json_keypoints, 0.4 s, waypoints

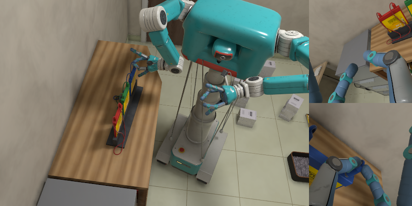R 311 -373 209, 21 -95 -22, -98 -22 3, 3, tips 0 -8 122, 87 0 116, 0 9 122, -88 0 115. L 477 34 325, 62 -75 -21, -77 -64 0, 16, tips 0 15 123, 96 0 108, 0 -15 123, -96 0 108. Base. Camera 1236 119 1196, -58 -23 -78, -44 90 6
{"right": {"points": [286.2, -258.7, 235.9, 322.2, -370.5, 208.9, 299.5, -375.6, 209.5], "thumb": [0.0, -7.8, 122.0], "index": [87.2, 0.0, 116.0], "middle": [0.0, 8.8, 121.7], "ring": [-88.3, 0.0, 114.9]}, "left": {"points": [402.2, 124.6, 350.3, 463.3, 22.8, 325.1, 490.9, 45.8, 325.0], "thumb": [0.0, 14.7, 123.0], "index": [96.5, 0.0, 108.3], "middle": [0.0, -14.6, 122.9], "ring": [-96.2, 0.0, 108.3]}, "base": [0.0, 0.0, 0.000]}

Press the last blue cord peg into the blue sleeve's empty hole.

{"right": {"points": [286.1, -258.0, 228.1, 320.3, -369.4, 197.9, 300.8, -373.7, 198.5], "thumb": [0.0, 11.9, 107.9], "index": [81.1, 0.0, 119.4], "middle": [0.0, -18.7, 100.2], "ring": [-82.6, 0.0, 118.8]}, "left": {"points": [402.2, 124.5, 350.3, 463.3, 22.7, 325.1, 490.9, 45.7, 325.0], "thumb": [0.0, 15.0, 122.9], "index": [95.9, 0.0, 108.4], "middle": [0.0, -14.9, 123.0], "ring": [-96.3, 0.0, 108.5]}, "base": [-0.1, 0.0, 0.000]}
